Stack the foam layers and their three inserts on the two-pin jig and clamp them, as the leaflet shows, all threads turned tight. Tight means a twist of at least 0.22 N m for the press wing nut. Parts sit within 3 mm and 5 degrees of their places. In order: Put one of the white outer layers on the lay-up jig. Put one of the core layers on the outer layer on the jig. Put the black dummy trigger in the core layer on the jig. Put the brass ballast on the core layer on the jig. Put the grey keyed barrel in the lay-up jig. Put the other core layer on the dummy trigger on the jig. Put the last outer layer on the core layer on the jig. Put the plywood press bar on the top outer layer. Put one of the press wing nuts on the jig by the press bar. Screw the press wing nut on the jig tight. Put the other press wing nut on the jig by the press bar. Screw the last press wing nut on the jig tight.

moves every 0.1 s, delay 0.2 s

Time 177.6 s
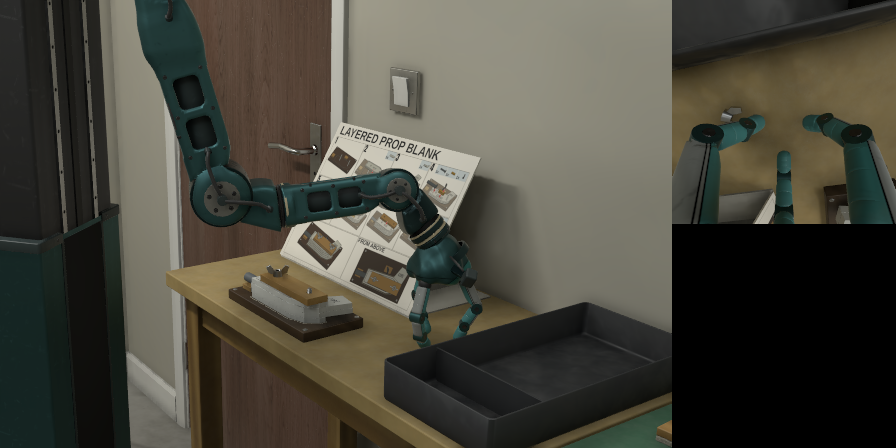C517 R539651606500600499401501510051t500466653i529517652m471517652e456592598

R500499500
R503493501
R509488502
R517491503
R523496503
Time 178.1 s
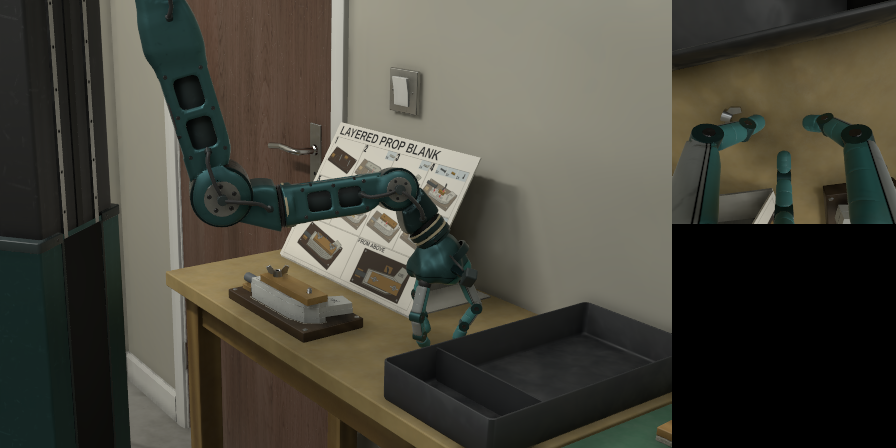C517 R540650606500600499401500510051t500466653i529517652m471517652e457592598

R525500503
R524501504
R517501503
R509500501
R503500500
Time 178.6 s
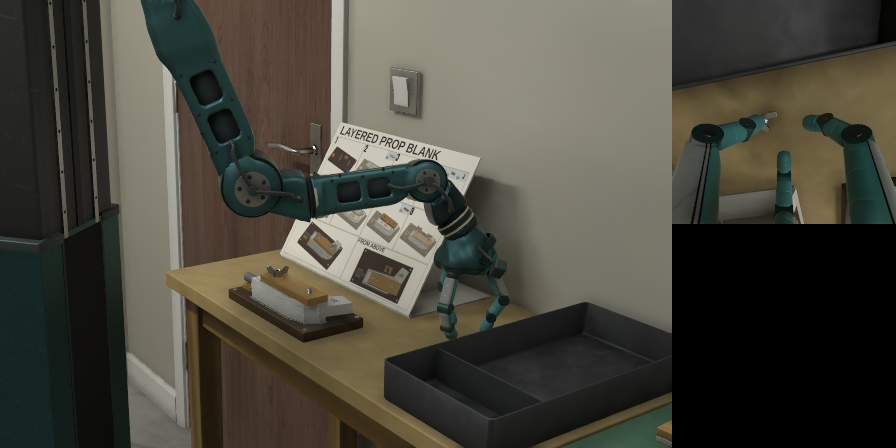C517 R551648608500600499401500510051t500466653i529517652m471517652e469589600

hold
hold
hold
hold
R500505503
R500509505
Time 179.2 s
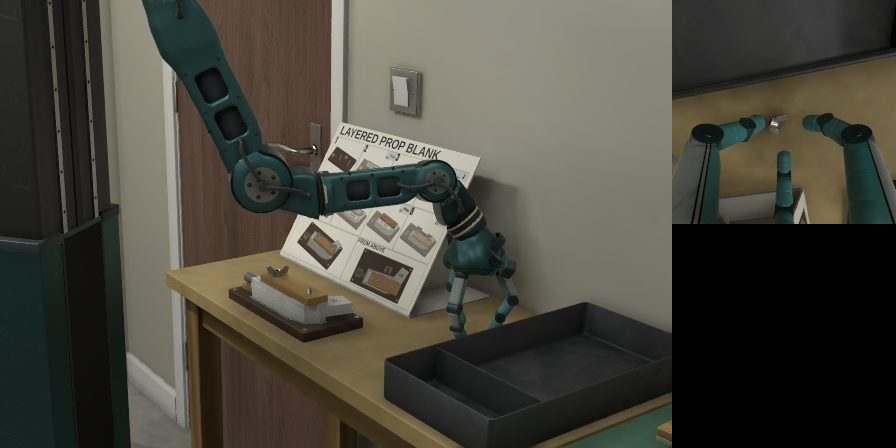C517 R554648609500600499401500510051t500466653i529517652m471517652e471588600

R500510504
R499509501
R498507500
R497504500
R495501500
